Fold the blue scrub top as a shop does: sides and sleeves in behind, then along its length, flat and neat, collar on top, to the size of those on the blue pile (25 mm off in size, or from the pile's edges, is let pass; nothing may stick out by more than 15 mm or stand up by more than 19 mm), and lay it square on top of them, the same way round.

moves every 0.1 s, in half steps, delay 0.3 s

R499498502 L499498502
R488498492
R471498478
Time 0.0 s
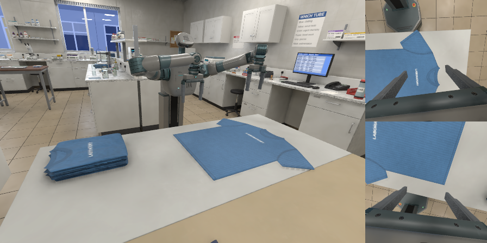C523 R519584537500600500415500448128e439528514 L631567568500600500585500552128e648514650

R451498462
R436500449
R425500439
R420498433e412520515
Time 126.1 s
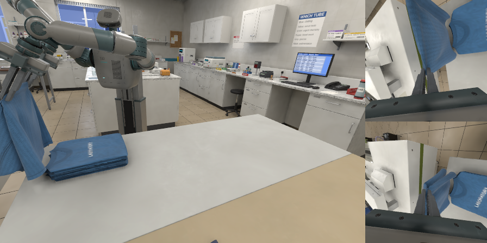C523 R326548448463581455579553531006e289453522 L351548397451585479579553531006e447504468

L499498504522506507500
R501498503499494497500 L498496506520506506500
R501498503499494497500 L498498506518506505500
L498498506514504505500
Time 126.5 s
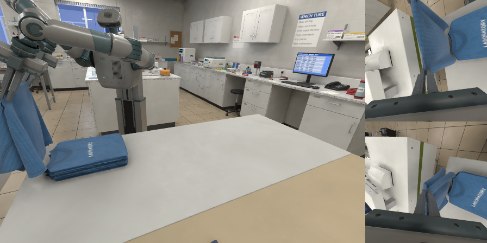C523 R326548448466582455578552535006e287453523 L351548397448585491578552535006e442506467

R499498502501496498500 L498498506509504504500
L501498506508502503500
hold
hold
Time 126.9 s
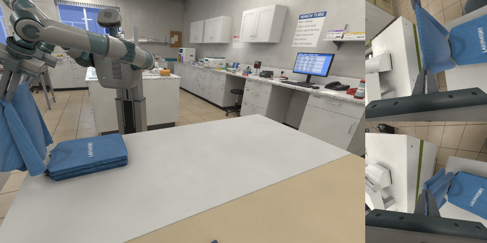C523 R326548448468583454578551537006e285454523 L350548397445584501578550537006e434507467

R501496503
hold
hold
hold
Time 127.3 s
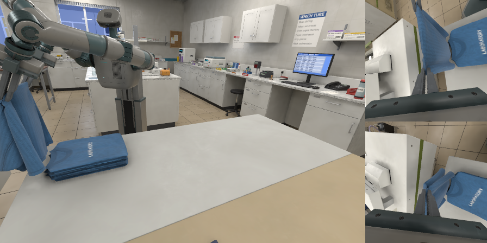C523 R326548448469583454578550538006e284454523 L350548397445583504578550538006e431508467

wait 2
R501504506 L502502508
R504508508 L504508512
R507516512 L507514514
R509518516 L510518517
R513518516 L512518518
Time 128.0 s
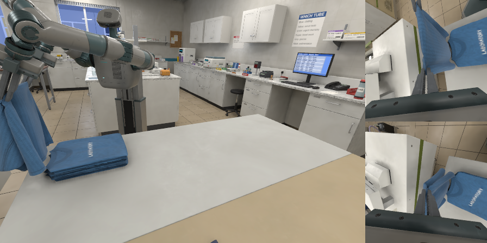C523 R326549448469583454578550538006e284454523 L350549398445583504578550538006e432508467

R516516518 L516516518
R524512519 L524512519
R529508517 L531508519
R537506520 L538506523
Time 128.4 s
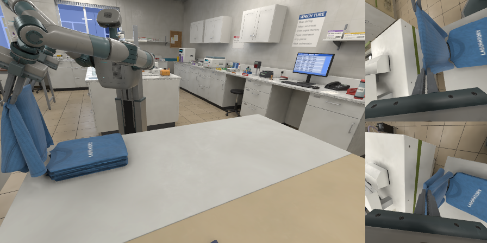C523 R327552450469583454578550538006e285455522 L352552400445583504578550538006e438510466

R540504523 L542504524
R545504523 L545504526499500502500
R546506524 L545504526
R546508524 L545508526
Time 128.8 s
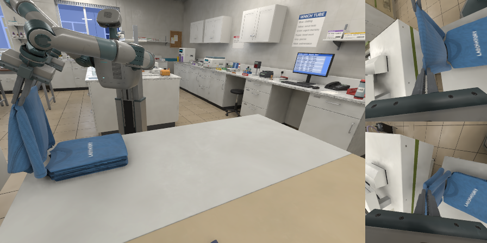C523 R333554453469583454578550538006e289454520 L358554402445583503578550538006e447512466

R545512526 L544510525
R542516524 L545516523
R542520524 L542520524
R540524523 L540522523
